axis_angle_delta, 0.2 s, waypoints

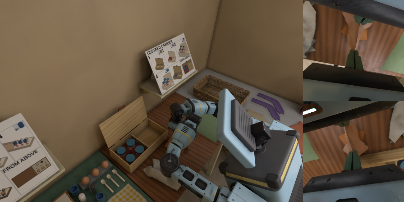R 574 -6 136, -7 -1 -100, -2 100 -1, 2. L 484 -11 128, 10 0 -100, 2 -100 0, 2. Base. Camera 132 733 1141, 51 -57 -65, -74 -67 0

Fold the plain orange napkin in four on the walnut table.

right position: 0.0 0.0 1.6; rotation: -0.49 0.12 -0.86 0.1; gripper: 0.6
left position: 0.0 0.0 1.5; rotation: -0.05 -1.00 0.00 2.1; gripper: 0.0
